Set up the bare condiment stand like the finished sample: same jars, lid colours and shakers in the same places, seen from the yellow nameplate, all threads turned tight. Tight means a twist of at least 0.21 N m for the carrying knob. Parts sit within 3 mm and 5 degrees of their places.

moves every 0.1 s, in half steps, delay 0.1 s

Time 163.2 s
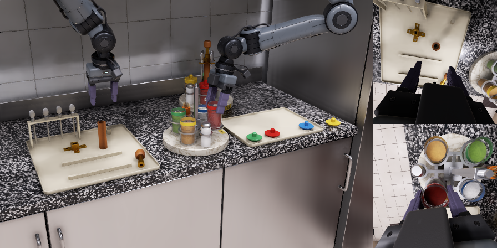C523 R526637599478597486446500584053e622557600 L435623581491598518590500545059e413503517

R500530500
R500542500
R500544500
R500532500
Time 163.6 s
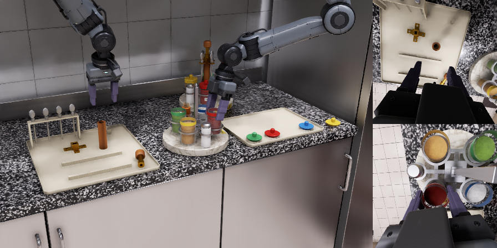C523 R526645599478597486446500584053e621558602 L435623581491598518590500545059e413503517

R500518500
R500508500
hold
hold
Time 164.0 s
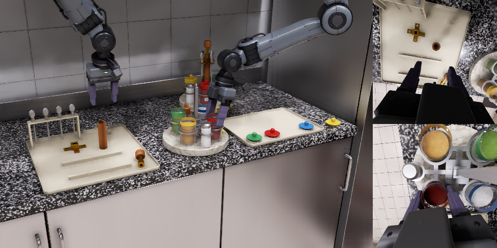C523 R526649599478597486446500584053e619558603 L435623581491598519590500545059e413503517

R500500500502500500510
hold
hold
hold
R502496500
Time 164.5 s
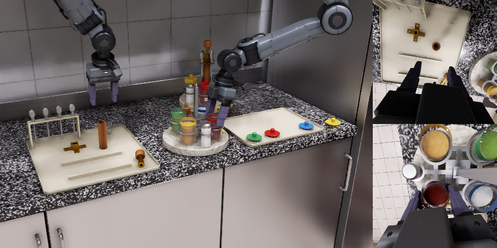C523 R525649599478597487446500584063e619558603 L435623581491598518590500545059e413503517

R502482500498500500500
R502466502
R505444503
R517432504
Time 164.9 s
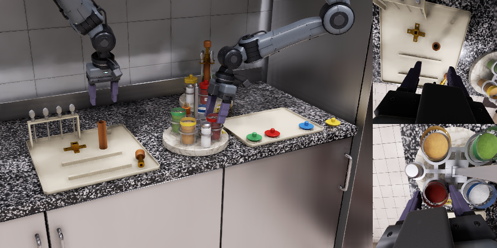C523 R526644599478596486446500584063e621558602 L435623581491598519590500545059e413503517

R553466515502504498500
R588510527502508498500
R602532532502508498500
R602536532503508495467
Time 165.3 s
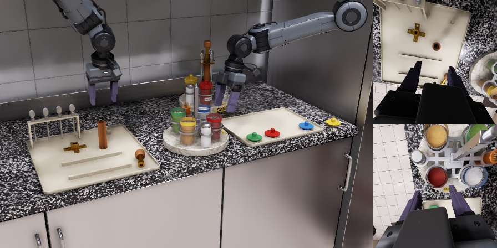C523 R537637602478597487449500586063e632554601 L435623581491598518590500545059e413503517

R595538530503508495500e557468508
R586542526502508498500
R564548518
R540552514502502498500
